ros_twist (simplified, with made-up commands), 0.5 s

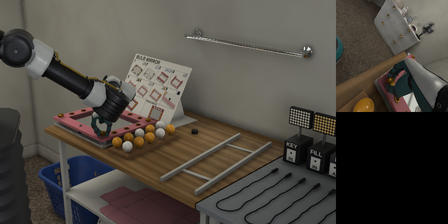R 415 -439 61, 15 -2 -99, 52 85 6, 18, tips 13 28 124, 24 60 125, 7 62 124, -11 43 56, -22 42 51. Base. Camera -1367 -334 779, 92 -20 -34, -21 -98 -1

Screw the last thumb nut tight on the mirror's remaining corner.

twist: {linear: {x: 0.002, y: 0.005, z: 0.001}, angular: {x: 0.01, y: 0.00, z: -1.27}}
gripper: {position: 0.004}
thumb: {thumb_x: 0.001, thumb_y: 0.003, thumb_z: 0.001}
index: {index_x: 0.000, index_y: 0.000, index_z: 0.000}
middle: {middle_x: 0.000, middle_y: 0.000, middle_z: 0.000}
ring: {ring_x: 0.000, ring_y: 0.000, ring_z: 0.000}
little: {little_x: 0.000, little_y: 0.000, little_z: 0.000}
cmd_vel: {linear: {x: 0.000, y: 0.000}, angular: {z: 0.000}}
